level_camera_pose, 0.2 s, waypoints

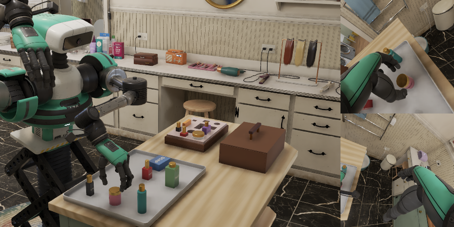R -332 262 1033, 0 100 0, 63 0 -77, 96, tips 15 -12 123, 21 106 124, 4 106 125, -13 107 122, -28 104 102. L -164 619 1126, 1 100 0, -88 1 47, 53, tips 15 -13 124, 24 -81 125, 7 -81 125, -10 -40 66, -21 -39 59. Base. Camera 691, 0 32 95, 100 -1 0
R417565508500600500563500423096t500500500i500500500m500500500r500500500l500500500 L459655532501600500412501547053t500500500i500500500m500500500r500500500l500500500 B500500500

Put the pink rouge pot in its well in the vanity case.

R417565508500600500564500423096 L459659531501600500412501547040t500491500i500508500m500508500
